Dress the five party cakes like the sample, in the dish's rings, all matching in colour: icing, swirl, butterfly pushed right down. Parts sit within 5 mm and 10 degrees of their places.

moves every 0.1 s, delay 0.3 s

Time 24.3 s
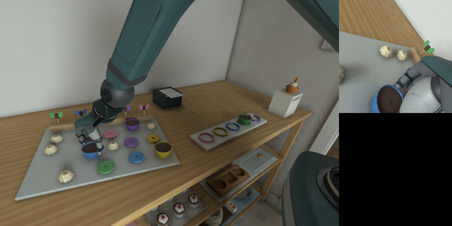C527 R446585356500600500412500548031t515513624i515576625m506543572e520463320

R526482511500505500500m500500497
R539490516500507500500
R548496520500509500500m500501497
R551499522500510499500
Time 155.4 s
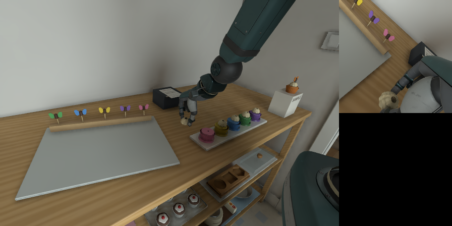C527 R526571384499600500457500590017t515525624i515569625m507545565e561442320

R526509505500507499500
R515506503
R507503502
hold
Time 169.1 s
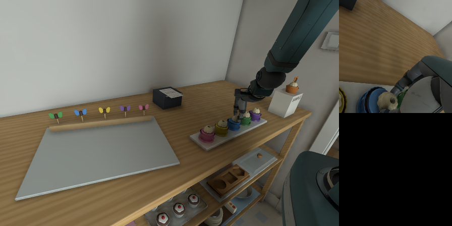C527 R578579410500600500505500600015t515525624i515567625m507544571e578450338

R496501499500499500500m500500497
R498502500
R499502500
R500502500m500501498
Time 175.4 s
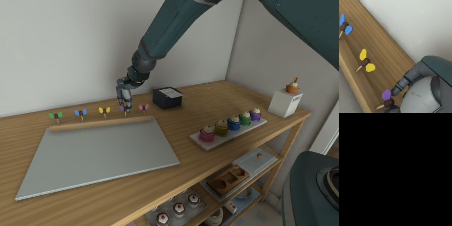C527 R460577409500600500432500574016t515525624i515568626m506543574e529469340

hold
Ri500494500
Rt500504500i501494500
Rt500503500i501494500
Rt500503500i501493499
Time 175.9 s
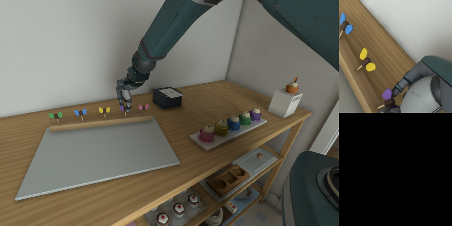C527 R460577409500600500432500574009t515529624i515563626m506543574e529469340

Rt500504500i501494499
Rt501500500i500497500
Rt501504499i501496499
Rt501508498i501492497m500500497
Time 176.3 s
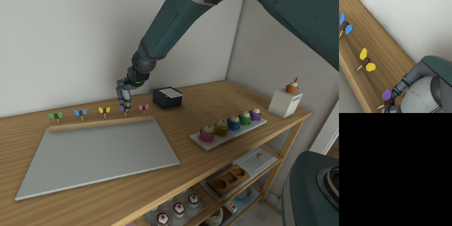C527 R460577409500600500432500574003t515532624i516557626m506543574e529469340

Rt501511497i502490496
Rm500500497
R500496500t500511497i501490497m500500497
R500490500m500500497
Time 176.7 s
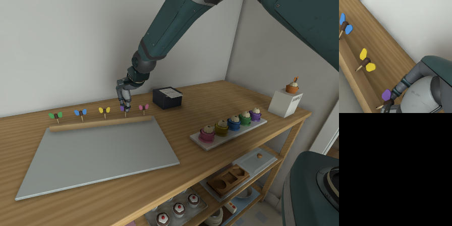C527 R460577409500600500432500574002t516532624i516555625m506544572e529469340

R500481500m500500497
R501471500
R505462501500501500500i502489496m500500497
R513455502500502500500
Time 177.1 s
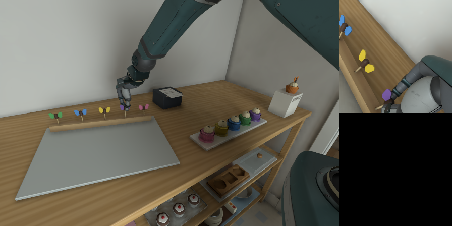C527 R460574410500600500432500574001t515533624i516555626m506544569e530467339

R526456504500504500500
R540464506500506500500t502511497i502490496m500500497
R550475508500508500500
R555486509499509499500
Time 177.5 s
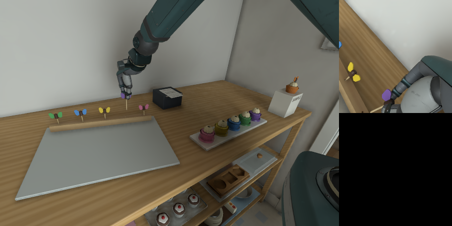C527 R464558410500600500434500575001t515533624i516555626m506544566e537458333

R557493510499509499500t501511497m500501499
R559498511500510499500
R560500511500510500500
R561501511500511499500
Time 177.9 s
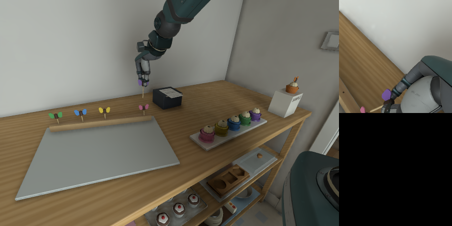C527 R484548413499600500443500582001t515533624i517555626m507544563e549450329

R561500511500511499500
R561500511500511499500
R561500511500512500500
R561500511500512500500
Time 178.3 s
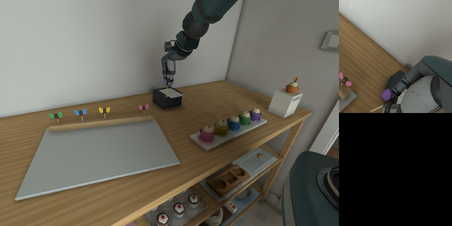C527 R508548417500600500456500590002t515533624i517555626m507545563e558446327

R561500511499512499500
R561500511499512499500
R561500511500512500500
R562501511500513500500
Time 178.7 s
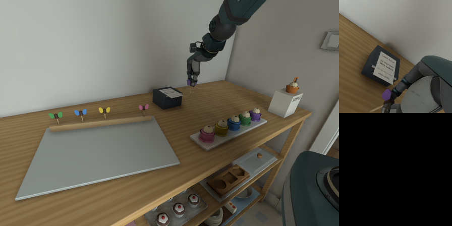C527 R532548421499600500472499596002t515533624i517555626m507545563e565444325

R562501510500513499500
R562501510500512499500
R562500510500512499500
R562500510500512499500
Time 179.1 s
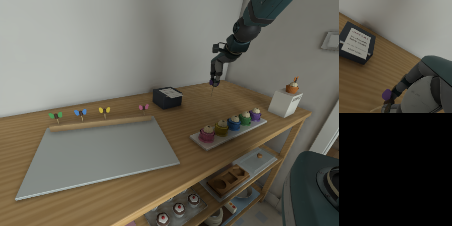C527 R556548425499600500490500599002t515533624i517555626m507545563e572443326

R561500510500512499500
R562501510500512499500
R559502510500511499500
R554504508500510499500
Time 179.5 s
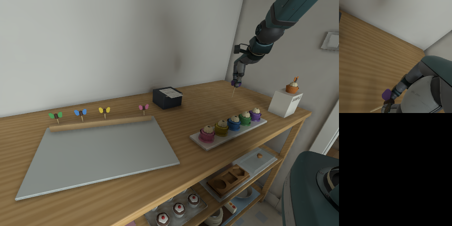C527 R581548429500600500507500600002t515533624i517555626m507545563e579444328

R543506506500508499500
R531508504501505499500
R519508502501503499500
R509504501
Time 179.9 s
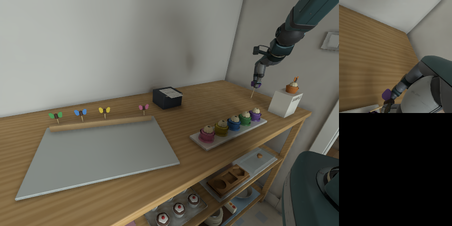C527 R603549432500600499522501598002t515533624i517555626m507545563e585447333

hold
hold
hold
R501508501
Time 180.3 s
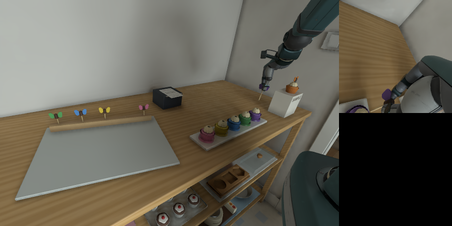C527 R609552433500600500526500597002t515533624i517555626m507545563e587449334

R502517502
R502523502500501500500
R502524502
R501521500
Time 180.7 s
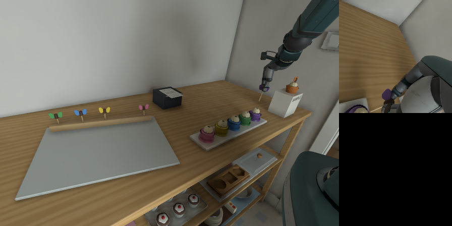C527 R610555433500600500526500597002t515533624i517555626m507545563e588450336

R500519499t502511497
R499518499
R499518499500500500500
R499517499
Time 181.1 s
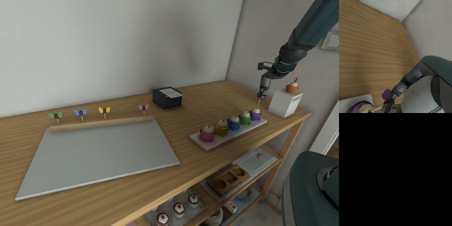C527 R611564434500600500526500596002t515533624i517555626m507545563e589453341

R499516499
R500513500
R500510500
R500505500
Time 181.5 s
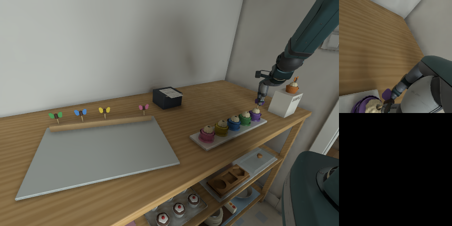C527 R610571433500600500526500597002t516533624i517555626m507545563e590456344

hold
hold
Rt501505498i501495498
Rt500499500i500499500
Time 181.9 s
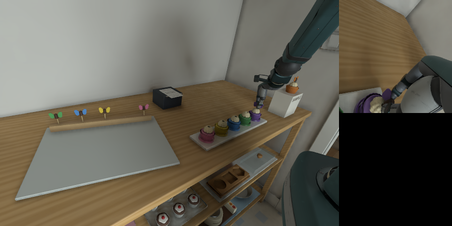C527 R610574433500600500526500597002t516533624i517555626m507545563e590458345

Rt500498500i500502500
Rt500496500i499504500
Rt500490500i499513499m500500502
Rm500497504
Rt500497500i499508500m500499507
Rm500500506
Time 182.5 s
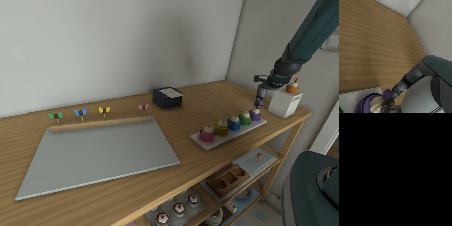C527 R610574433500600500526500597009t516528624i516560625m507545563e590458346

R502498501m500500506
R507495504500501500500m500500502
R511495507m500500502
R512497510500502500500m500500502
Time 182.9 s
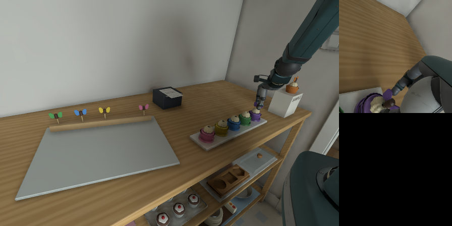C527 R610574434500600500526500597016t516525624i515569625m507543571e590458345

R510500511
R506500510m500501502
R503500507
hold
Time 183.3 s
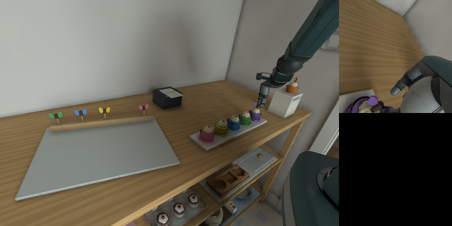C527 R615572437500600500528500596016t516525624i515569625m507543573e592459347

R501500501
hold
hold
R501490498
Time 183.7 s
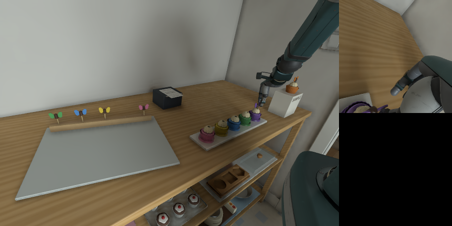C527 R616572439500600500528500596016t516525624i515569625m507544574e592460348

R499482496
R485479493500498500500
R468483491500495500500
R454489489500492500500
R446494487499490500500
